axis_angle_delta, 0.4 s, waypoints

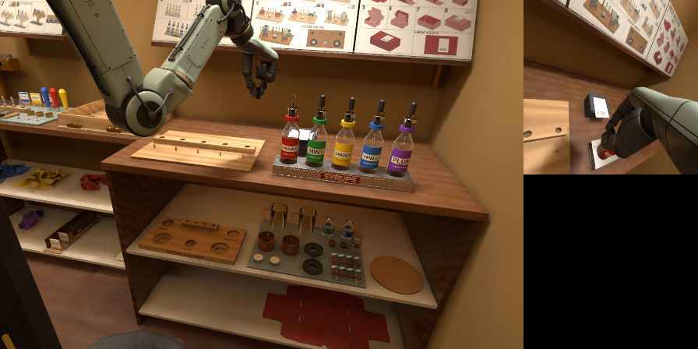R 601 31 259, 5 -1 -100, 99 -12 5, 2, tips 20 41 148, 22 70 150, 8 53 76, -13 51 67. Base. Camera -76 -617 439, 66 60 -45, 69 -72 4

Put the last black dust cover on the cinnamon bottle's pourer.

position: 4.1 -7.6 3.3; rotation: -0.07 -0.18 -0.98 1.3; gripper: 0.0; thumb: 0.1 0.9 -0.3; index: 0.2 -1.0 -0.3; middle: 0.0 -0.1 0.0; ring: 0.0 -0.1 0.1
base: 0.0 0.0 0.0
